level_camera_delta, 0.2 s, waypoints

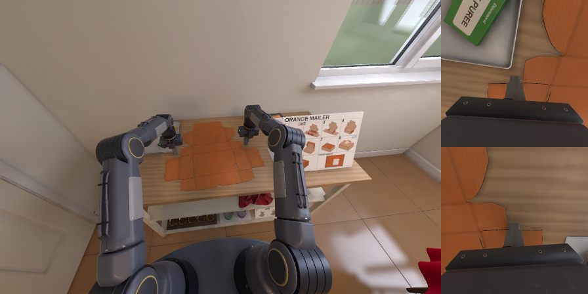R 157 647 644, -4 100 -1, 98 4 18, 0. L -260 648 567, 3 100 1, 98 -3 18, 0. Base. Head -8 47. Camera 676, 0 73 68, 100 0 0

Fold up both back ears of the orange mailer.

R497516503500500500501 L502514504 B500500500
